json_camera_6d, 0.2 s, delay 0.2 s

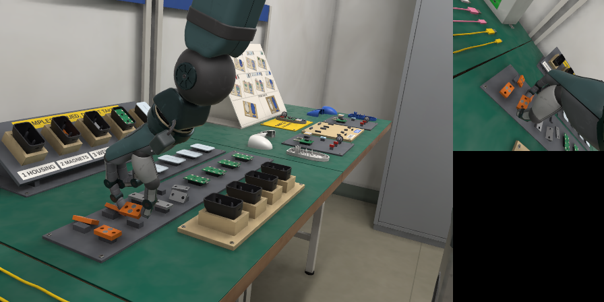R -139 81 632, -2 93 38, -89 -19 41, 17, tips 15 26 125, 15 70 125, 6 44 65. Base. Camera 310, 8 -96 -28
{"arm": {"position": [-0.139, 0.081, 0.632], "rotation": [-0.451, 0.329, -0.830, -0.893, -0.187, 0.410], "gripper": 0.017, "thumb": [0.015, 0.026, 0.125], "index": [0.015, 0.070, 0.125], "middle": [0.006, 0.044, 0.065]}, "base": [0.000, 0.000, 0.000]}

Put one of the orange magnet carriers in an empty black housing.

{"arm": {"position": [-0.139, 0.081, 0.632], "rotation": [-0.450, 0.328, -0.831, -0.893, -0.187, 0.409], "gripper": 0.001, "thumb": [0.015, 0.032, 0.123], "index": [0.015, 0.064, 0.124], "middle": [0.006, 0.045, 0.064]}, "base": [-0.015, 0.000, 0.000]}
